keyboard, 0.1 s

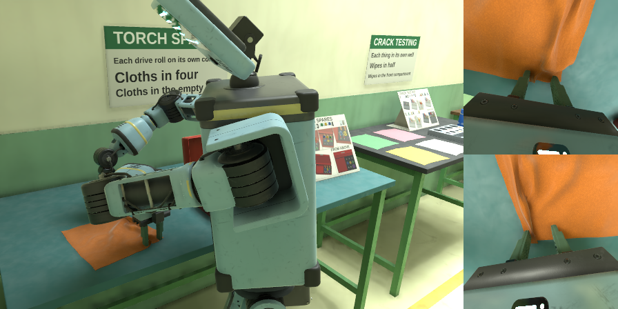R -397 648 1187, 13 98 -12, -63 -1 -78, 42. L -232 651 1035, -1 100 0, 69 0 72, 42. Base. Camera 665, 1 32 95, 100 -4 0

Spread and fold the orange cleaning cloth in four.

R> d2 w1 z40 L> d2 s1 z20
